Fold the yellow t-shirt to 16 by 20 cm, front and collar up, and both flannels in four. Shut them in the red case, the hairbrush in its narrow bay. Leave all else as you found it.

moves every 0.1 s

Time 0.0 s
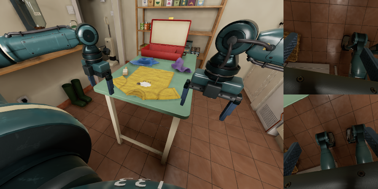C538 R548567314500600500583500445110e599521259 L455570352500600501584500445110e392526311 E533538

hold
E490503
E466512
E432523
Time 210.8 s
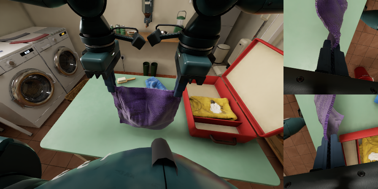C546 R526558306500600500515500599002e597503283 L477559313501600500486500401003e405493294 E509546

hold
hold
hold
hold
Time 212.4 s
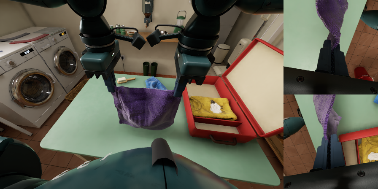C546 R526558306500600500514500599002e597503283 L477559313500600500485500401003e405493294 E509546

R496501508 L496501508
R495502510 L494502510
R495502511 L494502511e498501500
R494502513 L494501513
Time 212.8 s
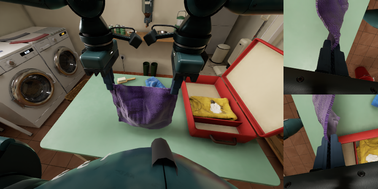C546 R524559310500600500514500599002e595503285 L475559317501600500486500401003e404495295 E509546

R493501515 L494501514
R492502516 L492503516
R492503518 L490503518
R491503520 L490503520
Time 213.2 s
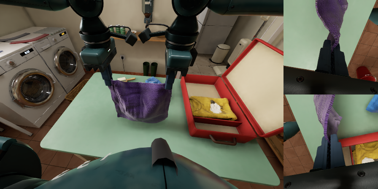C546 R521560317500600500514500599002e590505288 L471560324501600500486500401003e402497296 E509546

R490503522e484501508 L489503522
R489503524 L488503524e499504502
R488503525 L487503526
R488504526 L488503527
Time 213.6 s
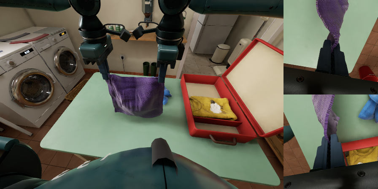C546 R516561327500600500514500599002e583506293 L467561334501600500486500401003e401499297 E509546

R488505527 L487504527
R488504528 L486504527
R487504528 L486504528
R487504527 L487504527500500501500
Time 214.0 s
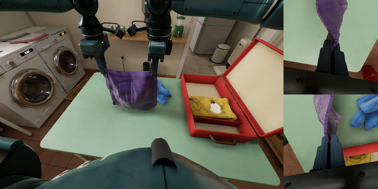C546 R511563338500600500514500599002e573510298 L461563346501600500486500401003e401503300 E509546

R488504526 L488503526e506503506
R489503524 L488503524e505502505
R490503522 L489503523e505503506
R490503521 L489503521
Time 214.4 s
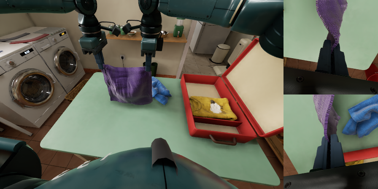C546 R506564349500600500514500599002e563513301 L456565356500600500485500401003e404505303 E509546

R491503519 L491502519
R492502517 L492502517
R493502515 L493502515
R494502513 L494502514
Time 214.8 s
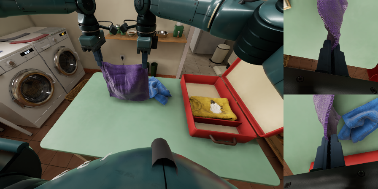C546 R502565356500600500514500599002e554517302 L452566364500600500485500401003e406507305 E509546

R495502512 L494501512
R495502511 L495501510e502507505
R496501509 L496501509e500510505
R497500505 L497501506e500506503
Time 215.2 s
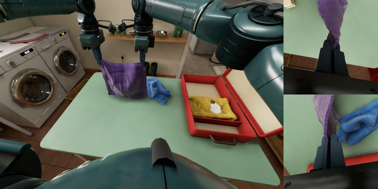C546 R500566361500600500514500599002e547519303 L450566368500600500485500401003e407510307 E509546

R499500502
hold
R500500500500501500500
hold
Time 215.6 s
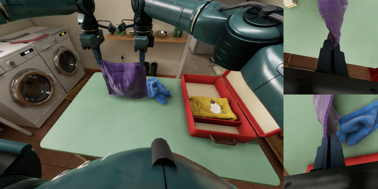C546 R500566362500600500514500599002e546520303 L450566369500600500486500401003e407510308 E509546

hold
R500503497 L500503497
R499507494 L499506494
R499509493 L499509493
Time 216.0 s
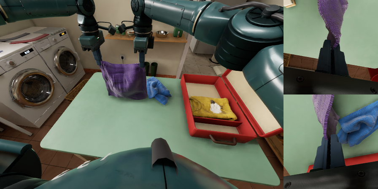C546 R500568360500600500515500599002e547520303 L450568368500600500486500401003e406510307 E509546

R499509493e507497501 L499509493
R499509493 L499510493
R499509492 L499510492500500500500
R499511491 L499511490
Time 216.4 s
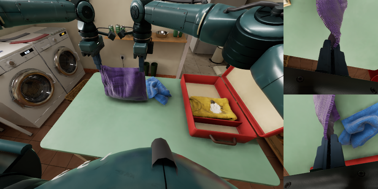C546 R499572357500600500515500599002e551519303 L449572365500600500485500401003e403512306 E509546

R499512490 L498511489
R498513489 L498512488
R497513487 L498513487
R498514485 L498515485
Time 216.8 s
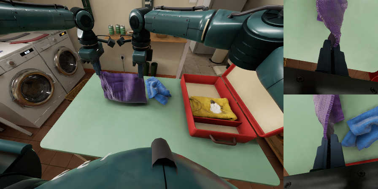C546 R498577352500600500515500599002e555520303 L449577360500600500485500401003e399513304 E509546

R498515484 L498516484
R498516483 L498516482
R497517482 L498516481e486511493
R496517480 L498517479
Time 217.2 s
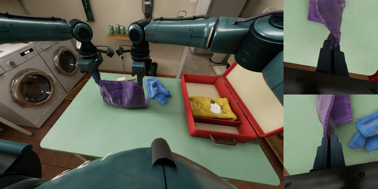C546 R497584345500600500515500599002e560521304 L448584352500600500486500401003e394517301 E509546

R496517478 L497518479
R497518478e504500500 L496518478
R497519477 L496519477
R497518477 L497519476
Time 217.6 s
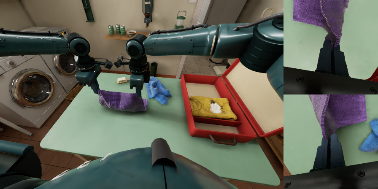C546 R496592336500600500515500599002e562521303 L446592343499600500486500401003e389521298 E509546

R496519477 L498519476499500499500e487515491
R496519477 L497519477e488515491
R496519477 L496519477e490511491
R497519478 L497518477500500500500e492509492
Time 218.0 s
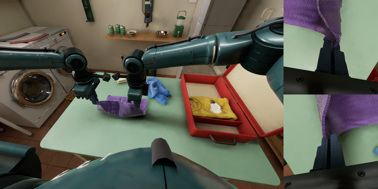C546 R495600326500600500515500599002e563523304 L445600333500600500486500401003e384526294 E509546

R497518478 L498517478e493510493
R496517479 L498517479e490513491
R497517480 L497517480e492515492
R497516481 L497515481e494512493
